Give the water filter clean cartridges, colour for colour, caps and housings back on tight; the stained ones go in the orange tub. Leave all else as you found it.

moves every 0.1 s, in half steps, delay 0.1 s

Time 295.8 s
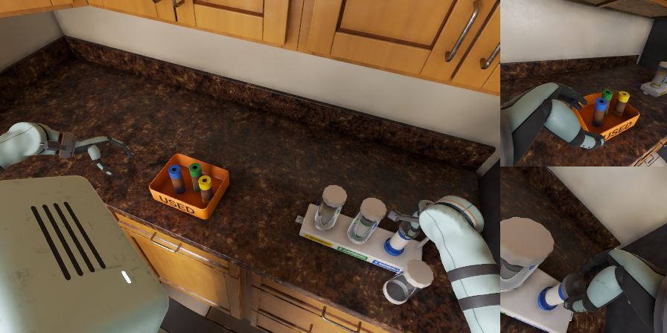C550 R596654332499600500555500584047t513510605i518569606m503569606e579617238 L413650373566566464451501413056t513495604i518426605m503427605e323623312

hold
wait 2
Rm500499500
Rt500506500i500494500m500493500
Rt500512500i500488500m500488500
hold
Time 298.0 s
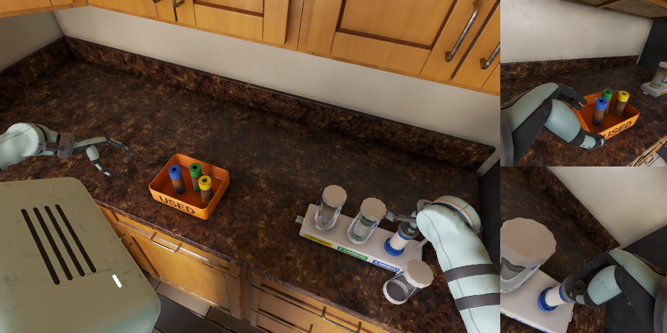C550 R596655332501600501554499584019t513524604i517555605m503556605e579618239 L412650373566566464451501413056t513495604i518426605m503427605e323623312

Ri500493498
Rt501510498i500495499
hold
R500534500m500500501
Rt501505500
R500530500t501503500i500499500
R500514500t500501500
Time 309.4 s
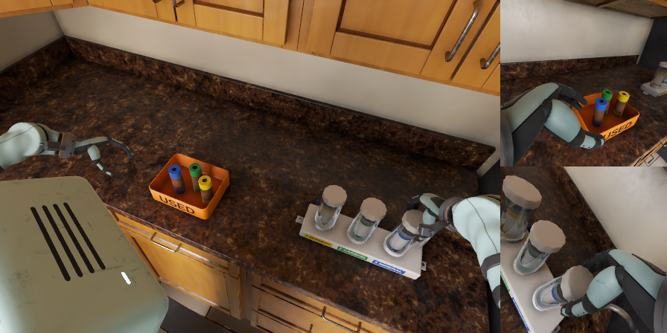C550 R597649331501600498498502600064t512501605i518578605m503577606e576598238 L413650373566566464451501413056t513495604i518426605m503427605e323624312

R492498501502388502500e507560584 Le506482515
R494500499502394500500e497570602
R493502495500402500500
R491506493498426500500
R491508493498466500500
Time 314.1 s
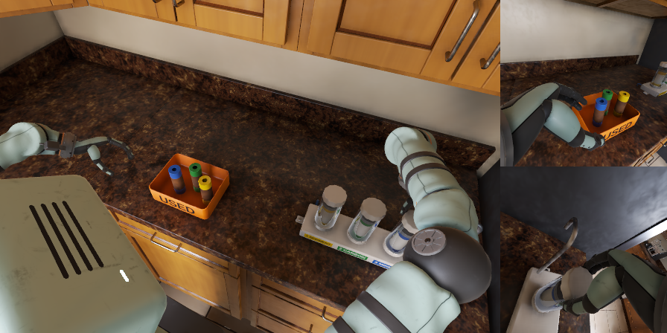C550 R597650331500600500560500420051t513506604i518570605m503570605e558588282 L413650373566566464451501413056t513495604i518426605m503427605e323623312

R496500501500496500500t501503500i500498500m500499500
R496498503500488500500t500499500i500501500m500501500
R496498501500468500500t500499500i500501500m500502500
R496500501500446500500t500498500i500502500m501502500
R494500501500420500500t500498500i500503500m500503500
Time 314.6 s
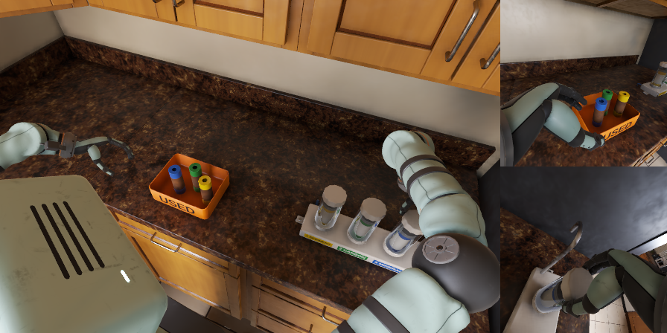C550 R597650331500600500573500432055t513504604i517572605m503572605e559587279 L413650373566566464451501413056t513495604i518426605m503427605e323623312

R494498499500400500500t500496500i500506500m500505500
R495498497500392500500t500497500i500505500
R496500499500392502500t500499500i500503500
R496500499500392502500m501501500
R496500499500390500500
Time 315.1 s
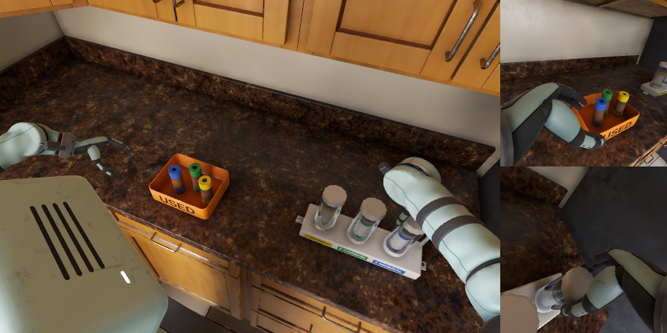C550 R597649332499600499598501520063t513501604i517577605m503577605e570589257 L413650373566566464451501413056t513495604i518426605m503427605e323623312

R495500497500390500500
R495502497500390502500
R495502497502390502500e508524462
R498500498502392502500
R498500498502392502500
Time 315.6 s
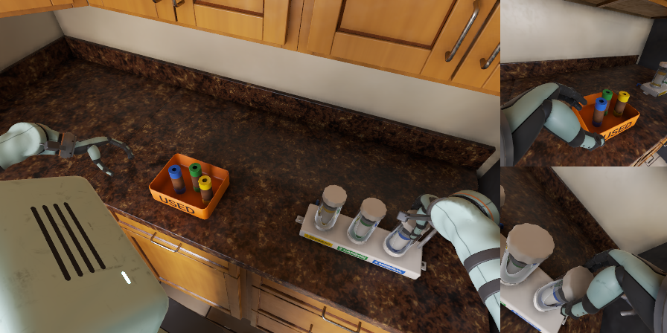C550 R596649331501600498522501598063t513501604i517577605m504577605e575597238 L413650373566566464451501413056t513495604i518426605m503427605e323624312

R498500498500390502500
R496500501500390502500
R494500501503392504500e506564590 Le506482515
R494500499502396502500e496570610
R493502495500404500500
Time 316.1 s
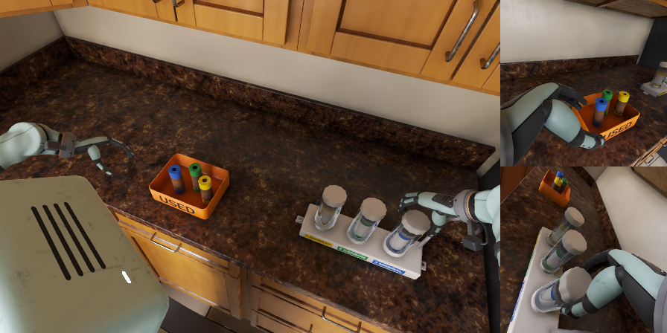C550 R597649331500600500435500576063t513501604i517577605m504577605e577607249 L413650373566566464451501413056t513495604i518426605m503427605e323624312

R491506493498436500500
R491510493
R493506493498496498500
hold
Rt500502500i500498500m500498500
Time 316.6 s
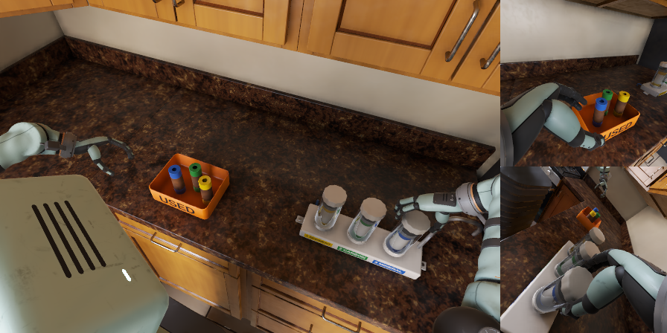C550 R597649331500600500411500546063t513501604i517577605m504577605e575616265 L413650373566566464451501413056t513495604i518426605m503427605e323624312

R492500499t500505500i500494500m500495500
R492500499500504498500t500505500e496510511
R491500497500508498500t500505500i500494500m500495500e499516504
R493502495500510500500t500502500i500499500m499500500
R493502497500522500500t501511500i500494500m500498499
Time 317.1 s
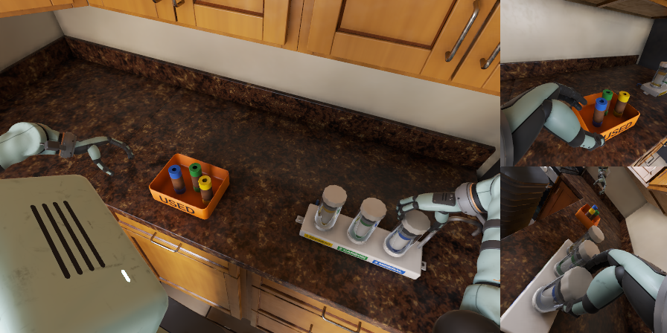C550 R596649331501600500413501550054t512505604i517571605m504572605e575618264 L413650373566566464451501413056t513495604i518426605m503427605e323624312

R495500497500538500500t502521498i500488499m500495499e510518470
R496500499500566500500t503527496i500483498m500492498
R496500499500594500500m500492499
R496500499500608498500i499483498m500490499
R496500499500610498500t502522497i499485498m500492499
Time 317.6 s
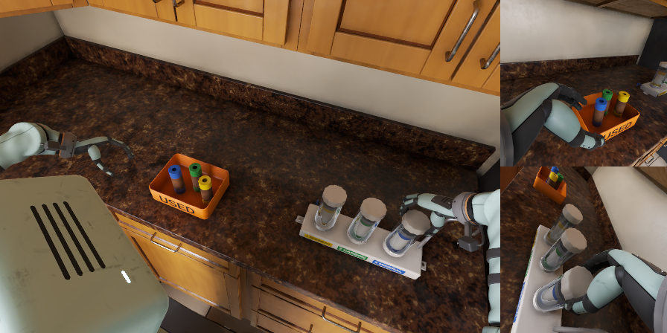C550 R597649331501600499467502594050t512508604i518571605m503571605e579618244 L413650373566566464451501413056t513495604i518426605m503427605e323624312

R496500501500610500500t502519498i499487499m500493499
R496502501500610500500t502515499i499490500m500495500
R496502499500610498500t502511499i499492500m500496500
R496502499500612498500i499493500
R496502501500612500500t502513499i499490499m501494499
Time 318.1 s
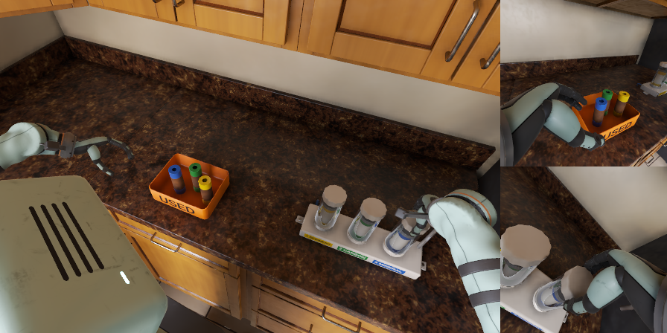C550 R597649331500600499556501583051t512508605i518571605m503572605e579611238 L413650373566566464451501413056t513495604i518426605m503427605e323624312

R498502500500612500500t502516499i499487499m501493499
R498502500498612498500t502517498
R496502501496612499500e483482588
R496502499496612499500i499489499
R496502499496608499500e463464591 Le506484513
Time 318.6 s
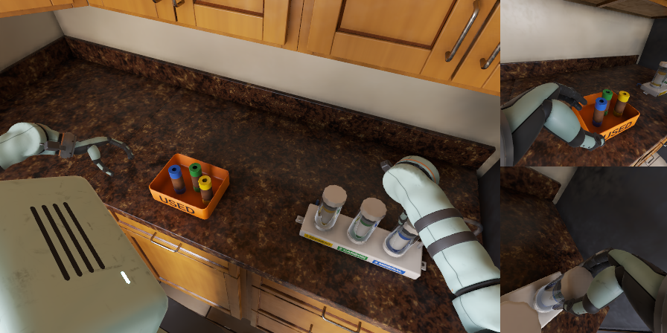C550 R597650331499600501600501491051t512507604i518570605m504571605e576607256 L413650373566566464451501413056t513495604i518426605m503427605e323624312

R494502499498592498500e457454579
R494502499498574500500t503516499i499490499m500495500e446436571
R496502499498564500500t503515499i499490499e434436575
R496498499500556498500t502513499i499490499e436456568
R498496500502534498500
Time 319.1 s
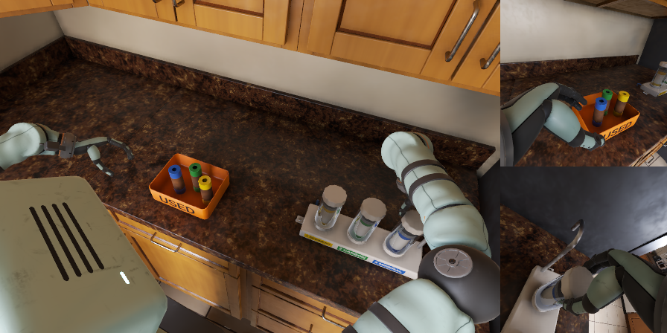C550 R597650331499600500566500425051t514507604i518571605m503571605e562591277 L413650373566566464451501413056t513495604i518426605m503427605e323624312

Rt500513499m500495499
hold
Rt502512499i500491499m501495499
Ri500492500
Rt502512500m501496500
R496498499500498498500t501506500i500496500m500498500
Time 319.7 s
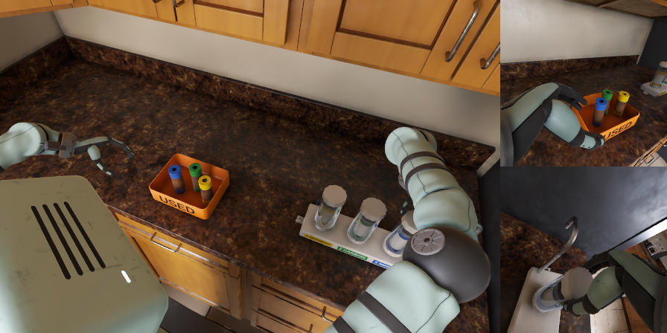C550 R597650331499600500559500420051t512507604i518570605m503571605e557588282 L413650373566566464451501413056t513495604i518426605m503427605e323624312

R496498501500492498500t499500500i499500500m499500500
R496498501500478500500t500499500i500501500m500501500e508498485
R494498499500458500500t500498500i500501500m500501500
R494500499500432500500t500498500i500502500m500502500
R496502499500408500500t500497500i500503500m500504500
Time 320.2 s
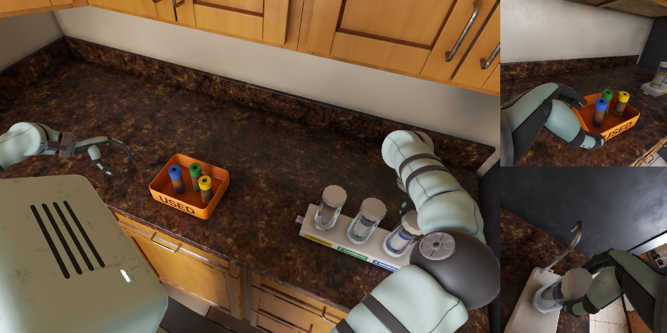C550 R597650332500600500572500431055t513505604i517572605m503572606e559586278 L413650373566566464451501413056t513495604i518426605m503427605e323623312

R496500499500396500500t500496500i500505500m500505500
R496500499500392502500t500497500i500504500
R495500497500390502500i500502500m501502500
R495500497500390500500
R495500497500392500500
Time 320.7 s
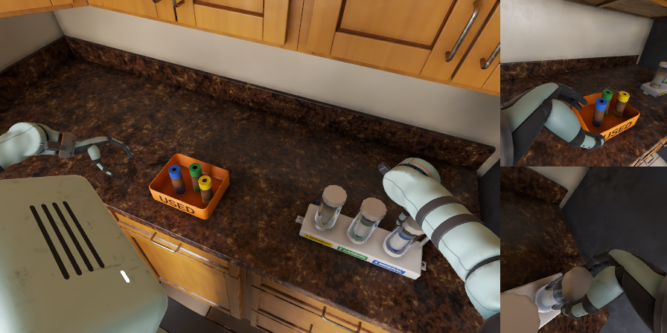C550 R597650332500600500598501520064t512501604i517577605m503577606e571589254 L413650373566566464451501413056t513495604i518426605m503427605e323624312

R495502497500392502500
R496502499502390502500
R496500499502390502500
R498500498500392502500
R498502498500392502500
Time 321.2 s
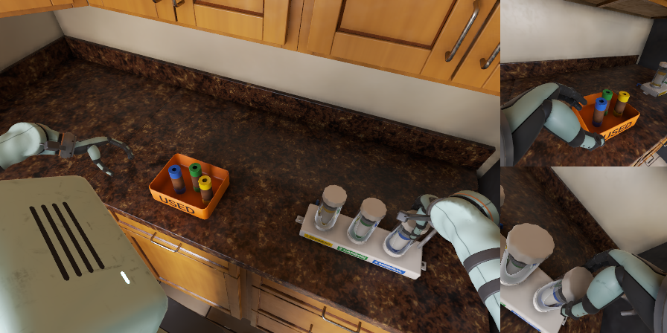C550 R596650331501600499532501595064t512501604i517577605m504577606e575597238 L413650373566566464451501413056t513495604i518426605m503427605e323624312

R496500499503392504500
R494498499502390502500
R494500499502392502500e501564599 Le506482515
R492500499500398500500
R491506495498418500500
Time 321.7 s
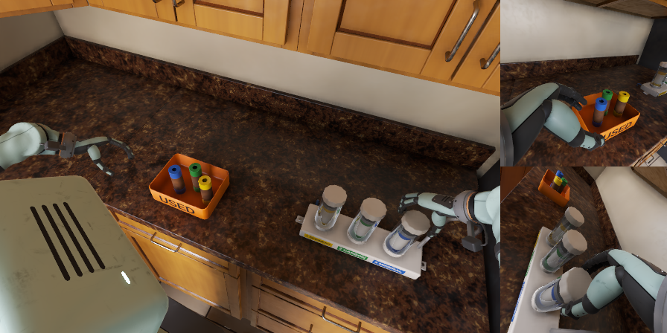C550 R596649331500600500436500577064t512501604i517577605m504577606e577608252 L413650373566566464451501413056t513495604i518426605m503427605e323623312

R491508493498458500500t500501500
hold
R493502493498498498500
hold
hold
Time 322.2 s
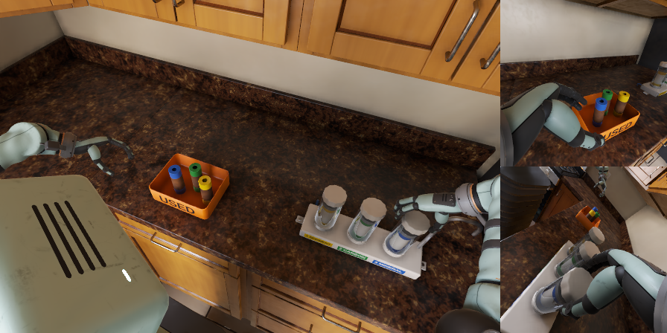C550 R596649331500600500412500547063t512502604i517577605m504577606e575616264 L413650373566566464451501413056t513495604i518426605m503427605e323624312

R494502499500502498500t500505500i500495500m500496500
R494502499500506498500t500506500m500495500e498510512
R493502497500508500500i500495500e497514509
R493502495500510500500t501500500i500496500m500495500e501514504
R493502497500524500500t501506500m500499499e506516487
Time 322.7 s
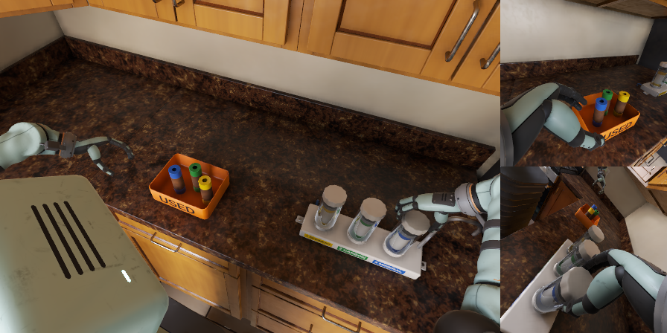C550 R597650331500600500414500551055t512505604i517572605m504573606e575618263 L413650373566566464451501413056t513495604i518426605m503427605e323623312

R496502499500544500500t501516499i500491500m500497499
R496500499500572498500t502526497i500486499m500494499
R496500499500598498500t502527496i500484498m500493499
R496500499500608500500t502527496i499482498m500491499
R496502501500610500500t502525496i499483498
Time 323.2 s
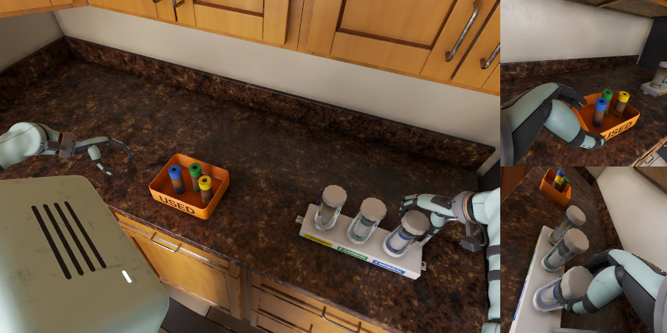C550 R597650331501600499452501588051t512508604i518571605m504571605e579618247 L413650373566566464451501413056t513495604i518426605m503427605e323623312

R496502501500610498500t502522497i499485498m500492499
R496502501500610498500t502520498i499487499m500494500
R496502501502612500500t503517498i499489499
R496502501500612500500t503516498i499490499m500495499
R496502501500612500500t503515499m500495499
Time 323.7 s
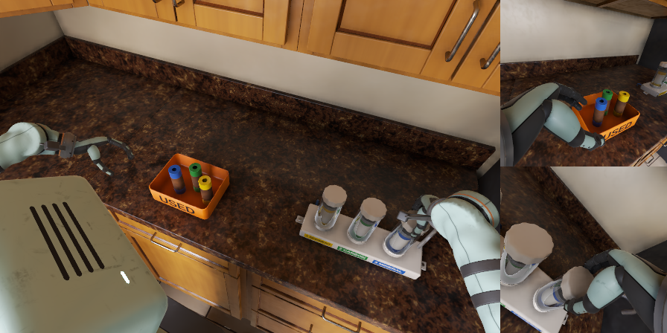C550 R597650331500600499552501585051t511507605i518571605m503571605e578610238 L413650373566566464451501413056t513495604i518426605m503427605e323623312

R496502501500612498500t502514499
R496502501498612498500
R496502501496610499500t502516498
R496502501496610499500
R496502499498608498500e461464591 Le506484513
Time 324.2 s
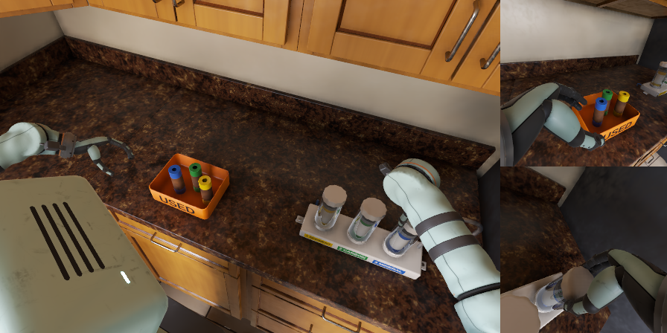C550 R597650332499600501600501497051t512507604i518571605m503571605e576607257 L413650373566566464451501413056t513495604i518426605m503427605e323623312

R494502499498590498500e452444582
R494502499498572500500e440430574
R496502499498564500500t503514500i499490500e431440575
R498498498500550498500t502512500i499491500
R498496500502526498500t501512500i499490500m501495500
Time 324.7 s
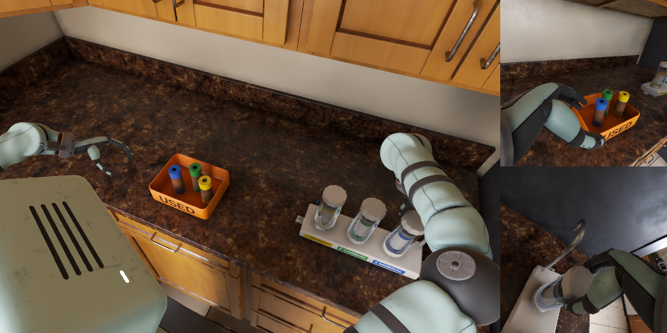C550 R597651331499600500567500426051t513508604i518572605m503571605e561590279 L413650373566566464451501413056t513495604i518426605m503427605e323623312

Rt501515499i499489499
Rt502521497i499485498m501493499
Rt503523497i499484498m501492499
R496498499500500498500t501513499i500492499m500496499
R496498499500494498500t500501500i500499500m500499500
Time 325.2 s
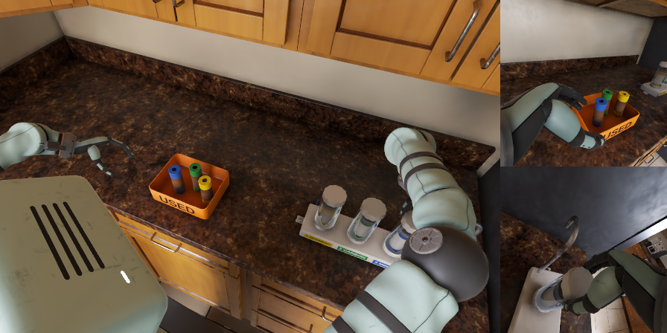C550 R597650331499600500559500419051t512507605i517571605m504571605e557588282 L413650373566566464451501413056t513495604i518426605m503427605e323623312

R496498499500480498500t500499500i500501500m500501500e508500489
R496498499500462500500t500498500i500502500m500502500
R496498499500438500500t500498500i500502500m500503500
R496500499500412500500t500498500i500503500m500503500
R494500499500398500500t499496500i500504500m500504500
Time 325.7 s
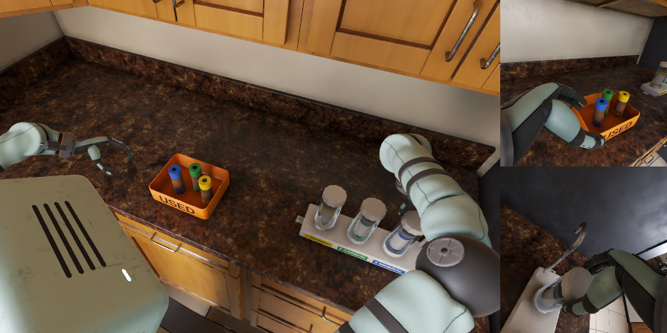C550 R597650332500600500580500439056t512505605i518573605m503573605e560585276 L413650373566566464451501413056t513495604i518426605m503427605e323624312

R494500499500392500500t500497500
R496500499500390502500
R496500499500390502500
R495500497500392500500e527534413
R493502497500390500500
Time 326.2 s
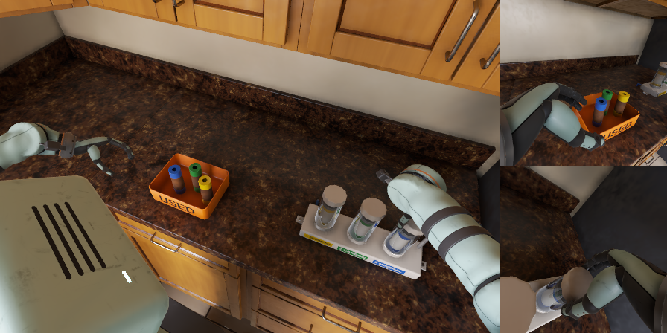C550 R597650332500600500593500536063t512502605i518577605m503577605e572590250 L413650373566566464451501413056t513495604i518426605m503427605e323624312

R493502497500390502500
R497500496502394502500t501500500
R498500498502396502500
R498500498500394502500
R496500499501390504500
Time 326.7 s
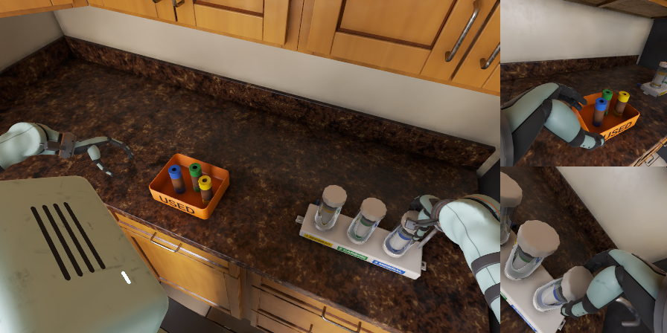C550 R596650331501600499519501598063t513502605i518577605m503577605e575597238 L413650373566566464451501413056t513495604i518426605m503427605e323624312

R494500501503390504500
R494500501502392502500e504564592 Le506482515
R494500499500398500500e492576610
R493504495500410500500
R493508493498444500500
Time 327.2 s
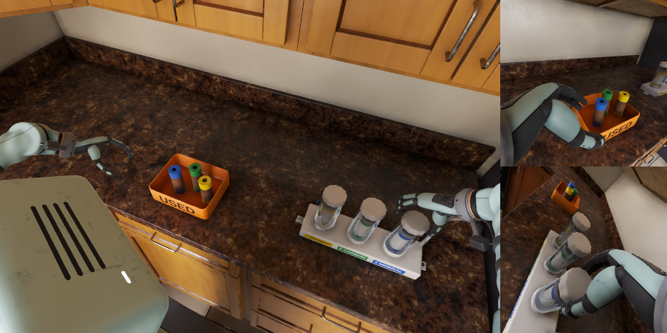C550 R596649332500600500426500568063t513502605i518577605m503577605e577611256 L413650373566566464451501413056t513495604i518426605m503427605e323623312

R491508493
R491504493498496498500
hold
hold
R494500499500504498500t500503500i500497500m500497500
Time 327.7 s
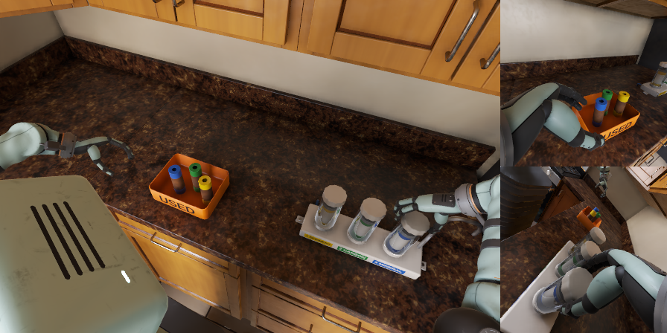C550 R596650331500600500412500547063t513502605i518577605m503577605e575616265 L413650373566566464451501413056t513495604i518426605m503427605e323624312

R494500499500506498500t500505500i500495500m500495500e498512510
R493500497500506500500i500495500e495518509
R493502495500510500500t500505500i500495500m500495500
R493502497500524500500t500503500i500498500m500499500e503516481
R496502499500544500500t501512500i500493500m500497500
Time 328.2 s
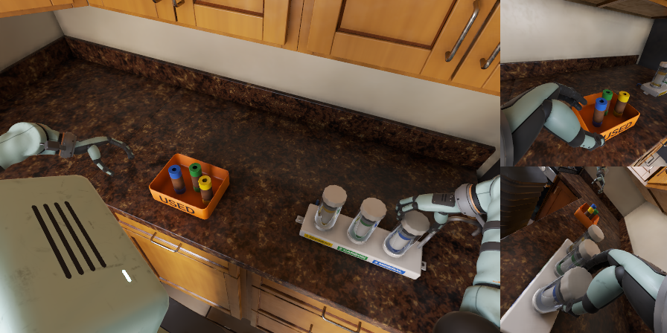C550 R596650331500600500414500552054t513505604i518572605m503572605e575618263 L413650373566566464451501413056t513495604i518426605m503427605e323624312

R496500499500574500500t502522498i500487499m500494499
R496500499500598498500t502527496i499484498m500492498
R496502499500608498500i499484498
R496502499502610500500t503526496i499482498m500491499
R496502501502610500500t503523496i499484498
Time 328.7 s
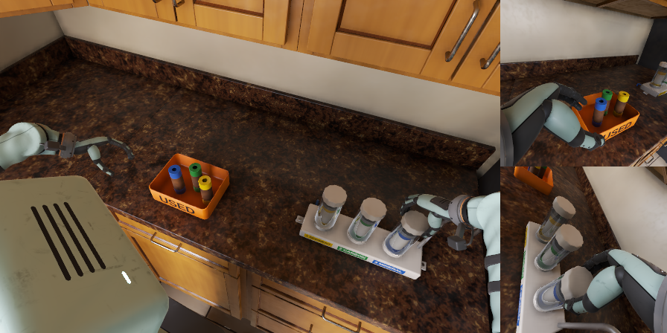C550 R597650331501600498471502596050t512508605i518571605m503571605e579618243 L413650373566566464451501413056t513495604i518426605m503427605e323624312

R496502501500610500500t503520497i499485498m501492499
R496502501500612500500t502518498i499487499m501493499
R496502501500612498500t502516498i499489499m501494499
R496502501500612498500t502512499i499491499m500496499
R496502501498612498500t502511500i499492500
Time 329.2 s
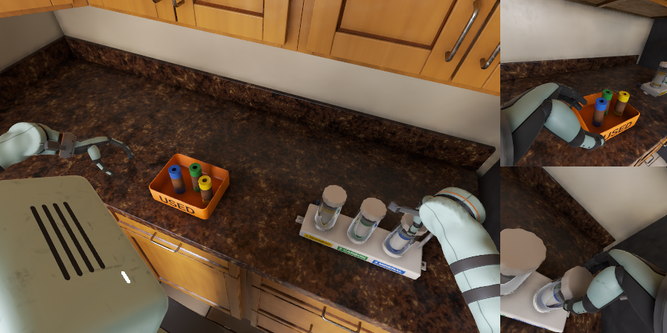C550 R597650331499600500568501573051t512508605i518571605m503571605e579610240 L413650373566566464451501413056t513495604i518426605m503427605e323623312

R496502501498612498500t502510500
R496502499498612498500t502511500m501496500
R496502499498612498500t502517498i499489499m501495499e472470593
R496502499498608498500t502523496i499484498m501492499
R494502499496590499500t502525496i499483498e454448582 Le506480511
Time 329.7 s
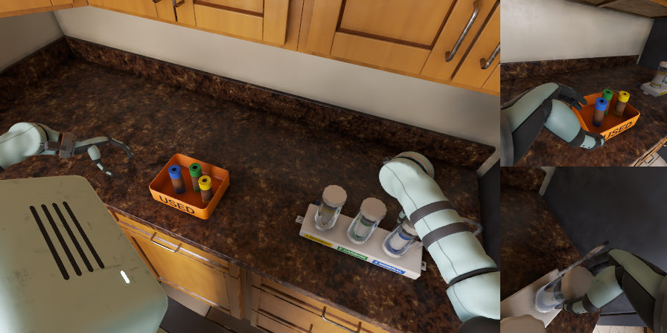C550 R597651332499600501597501476051t513507605i518571605m503571605e574605262 L413650373566566464451501413056t513495604i518426605m503427605e323623312

R494504499496572499500t502523497i499484498e439430578
R496502499498564498500t502519498i499486499m500493500e429436576
R498498498502550498500t501514499i499489499m500495500
R498496500502526498500t500512500i499491500m500496500
Rt500510499
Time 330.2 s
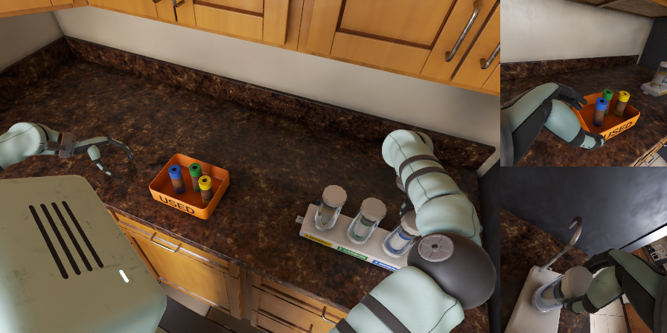C550 R597651331499600500562500421051t514508604i518571605m503571605e558589281 L413650373566566464451500413056t513495604i518426605m503427605e323623312

Rt501511499
Rt502516498i499488499m501494499
Rt502521497i499485498m501493498
Rt502520498m501493499
R496498499t502518498i499487498
Rt502516499i499489499m501494499
Rt502515499i499490499
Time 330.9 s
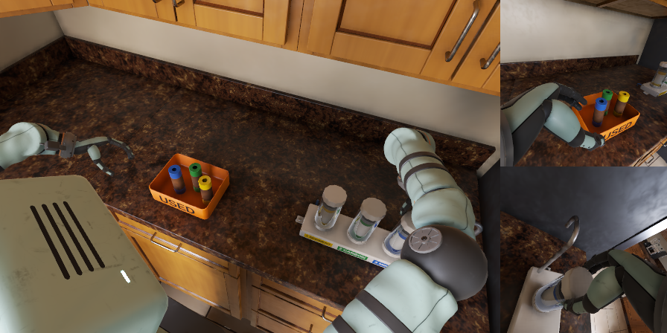C550 R597651331499600499559500419051t512507604i518571605m503571605e557588283 L413650373566566464451501413056t513495604i518426605m503427605e323623312

Rt502513499m501495499
hold
Rt501511500i500492500m500496500e499508506
R495498497502496498500t500504500i500497500m500498500
R493498497500488500500t501500500i500501500m500501500
R496498499498470500500t500499500i500501500m500501500
R496498499500452500500t499498500i500502500m500502500
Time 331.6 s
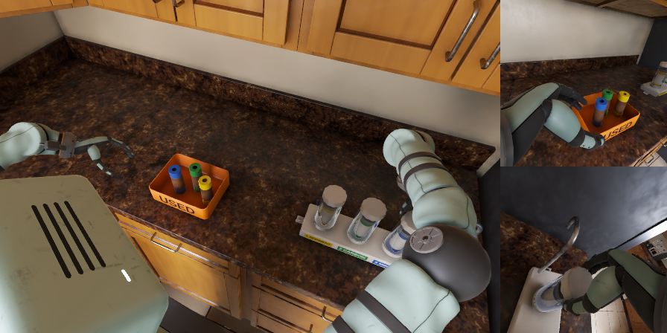C550 R597651331500600500564500423053t513506605i518572605m503572606e558586280 L413650373566566464451501413056t513495604i518426605m503427605e323623312

R495500497500426500500t499498500i500502500m500502500
R495500497500404500500t499495500i500505500m500505500
R494500499500394500500t500496500i500504500
R494500499500390502500t500498500
R496500499500390502500
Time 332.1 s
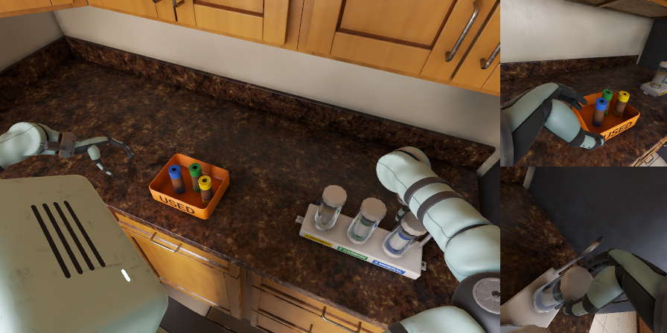C550 R597650331500600500599500484062t512502605i518576605m503576606e566586263 L413650373566566464451501413056t513495604i518426605m503427605e323623312

R496500499500392502500
R495502497500392502500e522532420
R495502497502390502500
R495502497502392502500
R498502498502396502500
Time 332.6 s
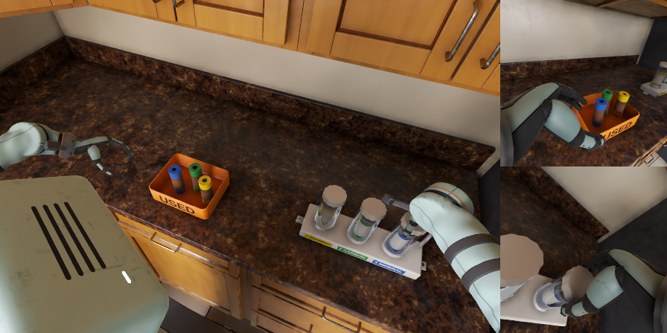C550 R596650331500600499563501578063t513502605i518577605m503577606e574593241 L413650373566566464451501413056t513495604i518426605m503427605e323623312

R498502498500396502500
R498500498500392502500
R496500499502390502500
R494500501502390502500e508558578
R492500499500394502500e499570601
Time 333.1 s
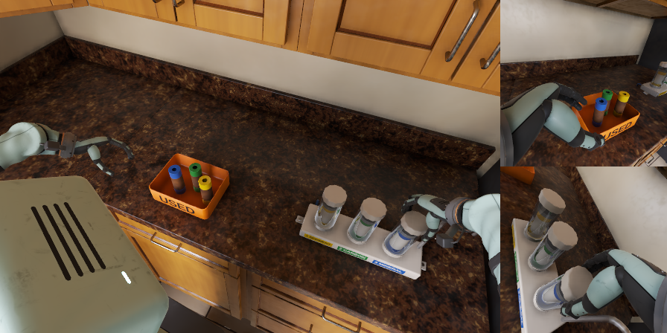C550 R597650331501600499468501595063t513502605i518577605m503577606e577602243 L413650373566566464451501413056t513495604i518426605m503427605e323623312

R491500497500400502500e487580617
R493506493500426500500e481564600
R493512493498464500500e483532563
R493506495e489514532
Re493506517
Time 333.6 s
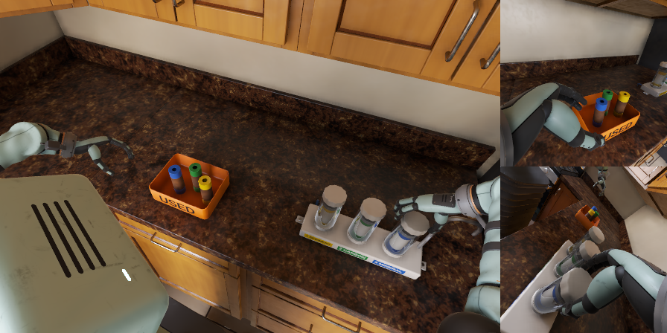C550 R596650331499600501412499548063t513502605i518577605m503577606e575616264 L413650373566566464451501413056t513495604i518426605m503427605e323623312

hold
hold
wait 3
R493502495
hold
hold
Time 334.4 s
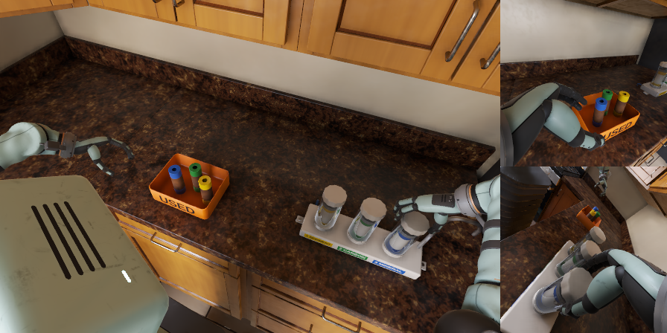C550 R596650331500600500412500548063t513502605i518577605m503577606e575617264 L413650373566566464451501413056t513495604i518426605m503427605e323623312

hold
R493502497500502498500t500505500i500495500m500495500
R493502497500504498500t500509500
R493502497500506500500t500504500i500495500
R493500497500512500500t500504500i500495500m500495500e501516504
R494500499500526500500t500498500i500495500m500498500
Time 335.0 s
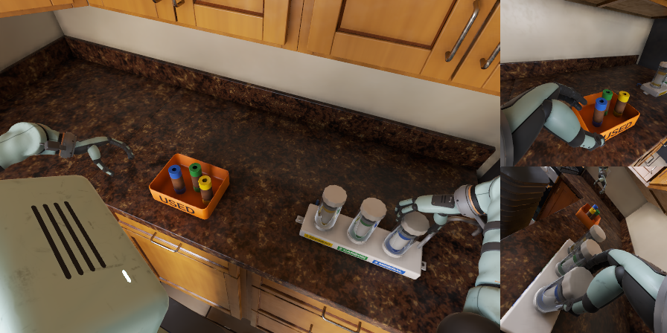C550 R597651331500600500414500551054t512506605i518573605m503573606e575618262 L413650373566566464451501413056t513495604i518426605m503427605e323623312

R494502499500540500500t501506500i500497500e509522468
R495500497500560500500t502520498i499490499m500495499
R498500498502574500500t503533494i499482498m500491498
R498500498502580498500t503535492i499479497m501489498
R496500499500580500500t503535491i499476496m501487497
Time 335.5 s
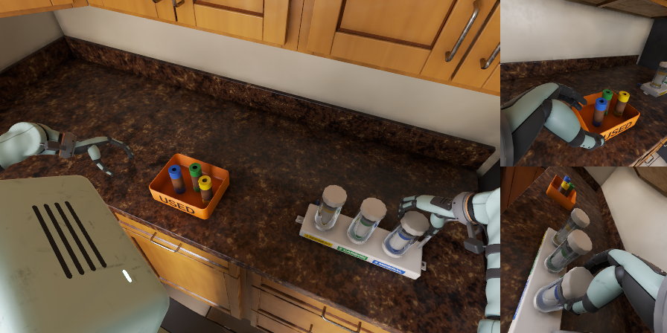C550 R596651331500600499444501583051t513508605i518571605m503572605e579620249 L413650373566566464451501413056t513495604i518426605m503427605e323623312

R496500501500580500500m501486497
R496500501500580500500t503533492i499477496
R496500499500580500500t502530494i498479497m500488498
R496502499500580500500t502525495i498482497m500490498
R498502498500580498500t501520497i498486498m500492499
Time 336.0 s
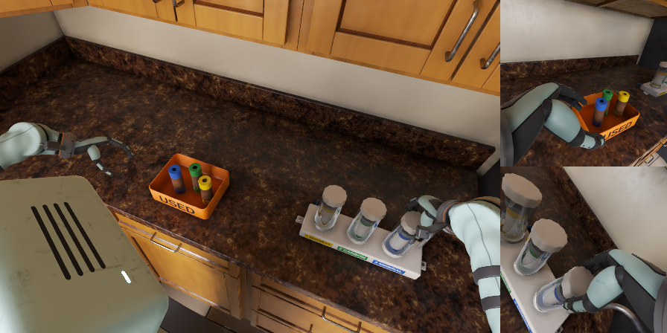C550 R596651331500600499517501599050t513509605i519571605m503571605e579613237 L413650373566566464451501413056t513495604i518426605m503427605e323623312

R498500498500580498500t501515498i499489499m501493499
R498500498500582500500t501513498i499490499m501494499
R498502498500582500500t502514499
R499500496500582500500t504519498i498487499m500492499
R499500496500578500500t507526496i497483498m499489498
